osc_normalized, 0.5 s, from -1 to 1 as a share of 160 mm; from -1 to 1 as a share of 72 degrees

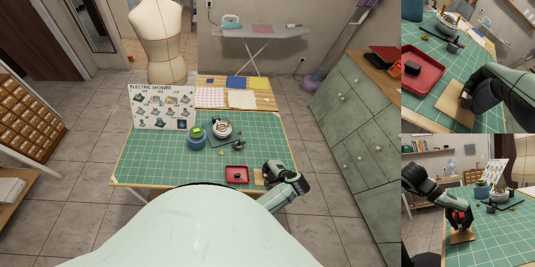R 442 -348 904, 0 0 -100, 100 -4 0, 13, tips 20 38 149, 31 69 150, 8 70 150, -13 49 79. Camera 103 3 1750, 58 3 -81, 5 -100 0

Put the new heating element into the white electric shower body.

[0.032, 0.028, 0.132, 0.000, 0.000, 0.010, 1.00, 0.004, 0.049, -0.015, -0.008, -0.030, -0.013, 0.001, -0.030, -0.014, 0.000, 0.000, -0.031]
